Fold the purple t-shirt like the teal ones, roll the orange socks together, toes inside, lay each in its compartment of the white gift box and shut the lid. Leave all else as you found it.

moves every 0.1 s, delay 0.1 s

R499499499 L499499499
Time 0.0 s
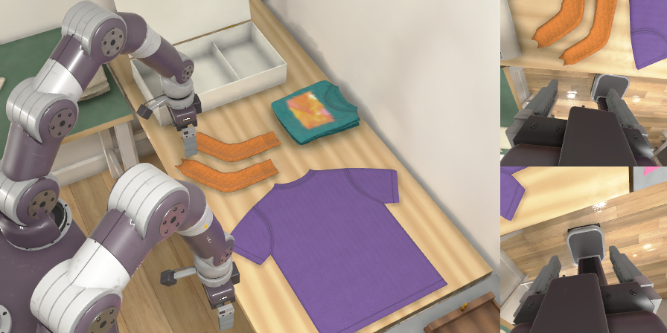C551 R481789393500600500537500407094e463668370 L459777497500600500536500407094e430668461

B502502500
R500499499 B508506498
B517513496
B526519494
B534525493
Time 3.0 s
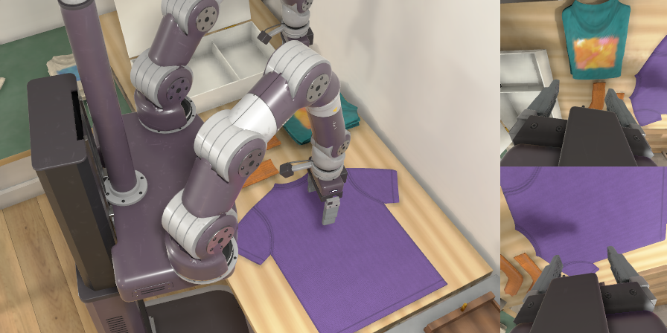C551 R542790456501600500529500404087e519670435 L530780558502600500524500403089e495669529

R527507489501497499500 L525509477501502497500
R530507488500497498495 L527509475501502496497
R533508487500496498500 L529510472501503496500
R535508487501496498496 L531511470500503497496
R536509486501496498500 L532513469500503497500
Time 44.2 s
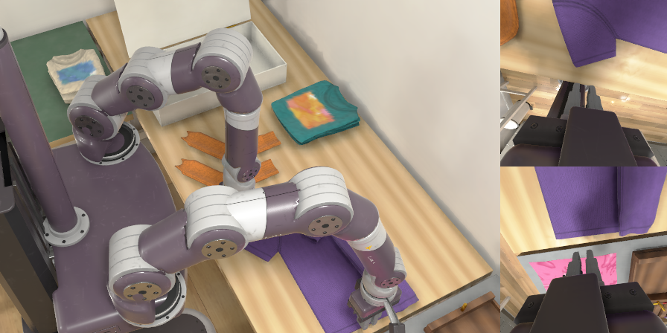C551 R561805391500600500588500548013e524689387 L489800446492600496548500412016e486674451

R498499502500500500503 L500500501500499499500
R496499503500500500507 L500501501501498498504
R493500505 L500502501502496497500
R491501507500501500507 L502503501503495496504
R489502509 L503505501503493494500
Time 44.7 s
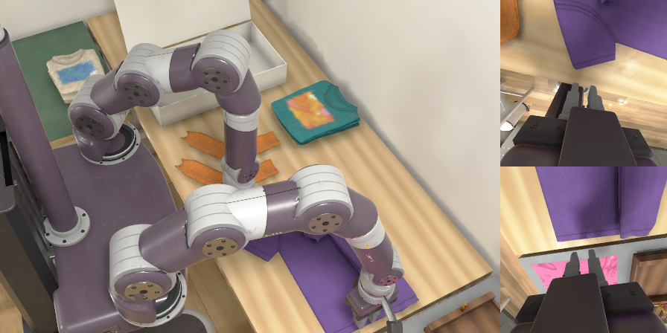C551 R559806393499600500588501548027e524689388 L490802446496600498553501415024e485675450

R488503510500501499508 L503507501504491493505
R485503511500502500500 L504507502505490493500
R485503512500502500508 L505507502506490493505
R484504513e500500506 L506508502506490493500e493511491
R484505514500501500508e501500506 L507508502506489492505e493512489
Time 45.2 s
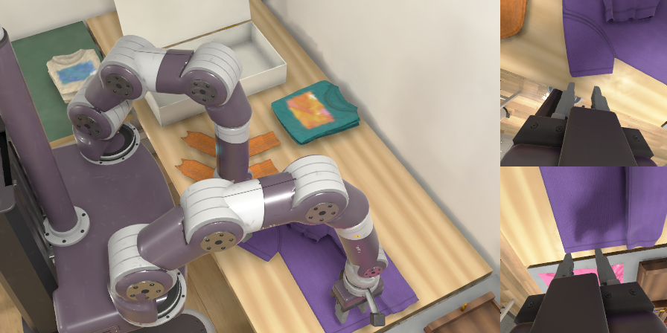C551 R552808399500600500589500545043e523688393 L494806447508599508567500426034e480680446

R483505514500501500500 L506508502507489492500e497512487
R483505514500501500507e499501507 L507509502507490493505e501513485
R484505513500502500500 L506509502507491494500
R486505512500502500505 L506509501506491495503
R486506511 L505509501505492495500
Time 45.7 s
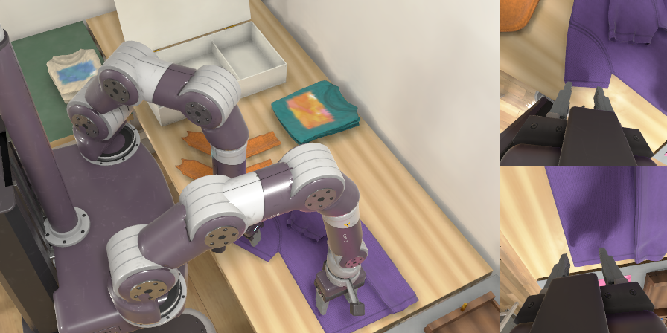C551 R544812406500600500590500543063e521689399 L497811448516596522580500440047e481687438

R488506510 L504508501505494496500
R490505508 L502507501504496497500
R493505506 L502507501502497498500
R494506504 L501507501
R496506503 L500507501
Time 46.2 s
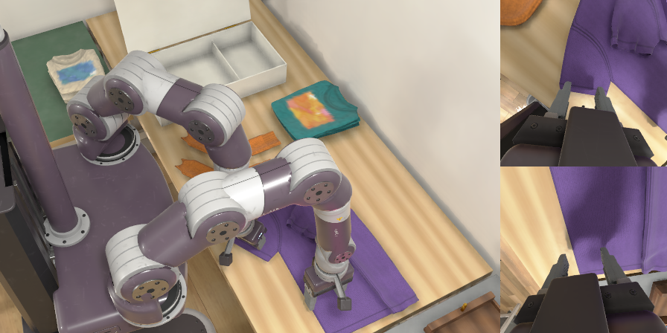C551 R540815410500600500591500543063e521691402 L499815448518594529584500446047e482692435

R497507503 L500506501
R496508503 L500506501
R496508503 L500507500
R497508502 L500507500
R497507502 L500505500
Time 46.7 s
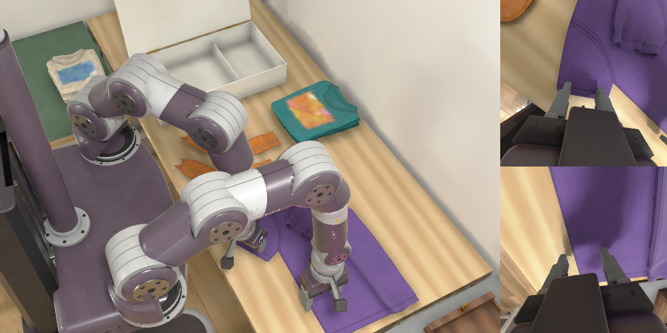C551 R538819411500600500590500543063e521694404 L500819448518594529584500446047e483696435

R497506502 L500504500
R498504501 L499503501
R499502501 L499502501
hold
hold
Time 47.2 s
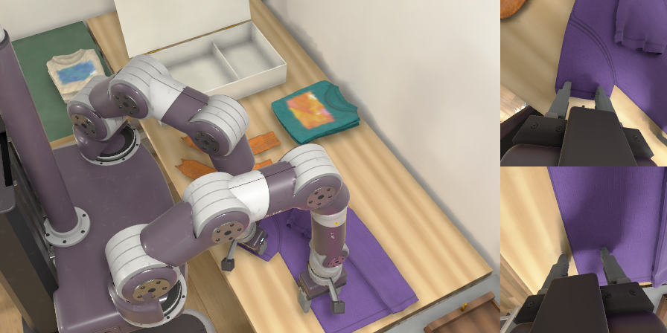C551 R538822412500600500590500543063e522697405 L500821448518594529584500446047e484698435

hold
R499500500 L499500500
R499502500 L499502500
R499502500 L499503500
R499502500 L499502500
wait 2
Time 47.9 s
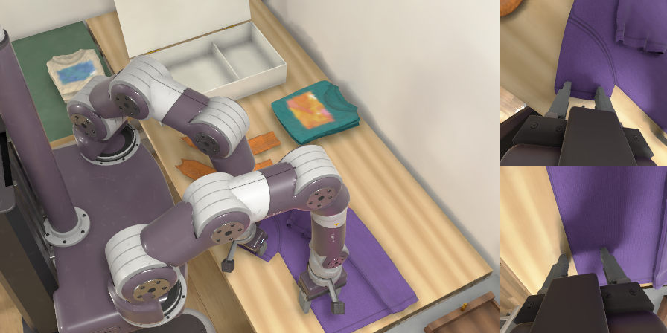C551 R538823412500600500590500543063e522698405 L500822448519594529584500446047e484699434

L499501501500500500495
hold
R499500500500501500500
hold
R499500500500500500500 L499501500500500500494
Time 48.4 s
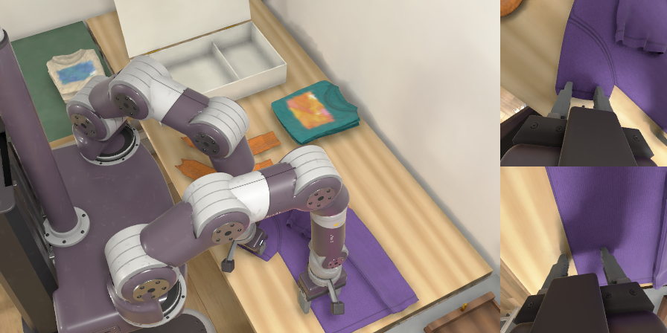C551 R538823412500600500591500542063e522698405 L500822448519594529584500446042e484699435

hold
hold
hold
L499501501500500500494
hold
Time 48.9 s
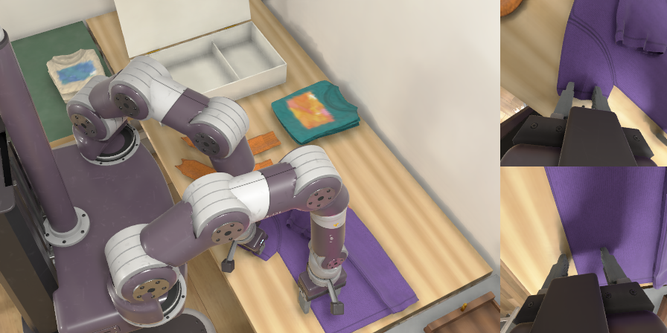C551 R538823412500600500591500542063e522698405 L500822448519594529584500446030e484699434

hold
hold
L499501501500500500495
hold
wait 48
L499501500500500500494
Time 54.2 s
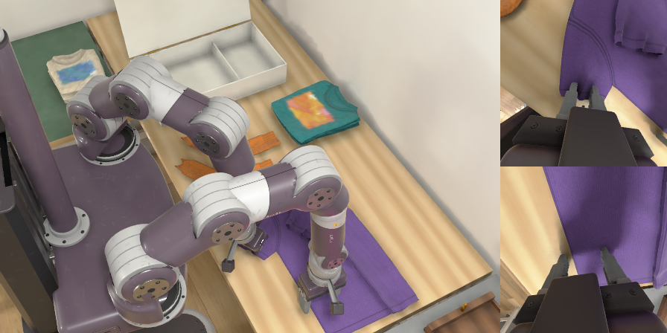C551 R538823412500600500591500542063e522698405 L500822448518594529584500446026e484699435

hold
hold
L498501501
L498501501500500500494
hold
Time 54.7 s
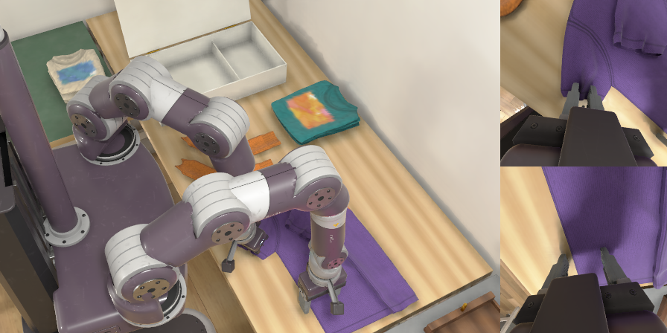C551 R538823412500600500591500542063e522698405 L500822448518594529584500446014e484699434

hold
hold
L499501501500500500493
L499501501500500500493
hold
hold
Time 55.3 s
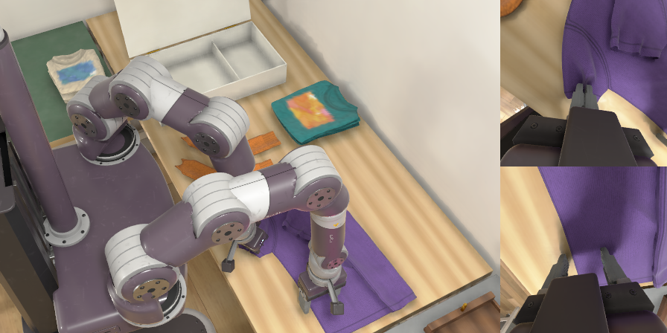C551 R538823412500600500591500542063e522698405 L500822448518594529584500446005e484699435

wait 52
L499498500495500503500
L500494499490500506500
L501491500487500508500
L500490501486500509500
L500490501486500509500
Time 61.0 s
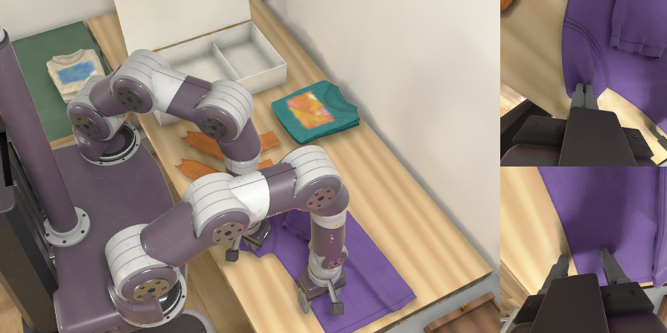C551 R538823412500600500591500542063e522698405 L501819448508599512584500446005e487694444

L501490501486500509500
L502490501487500508500
L502490501488500507500
L501491501489500507500
L500490501490499507500
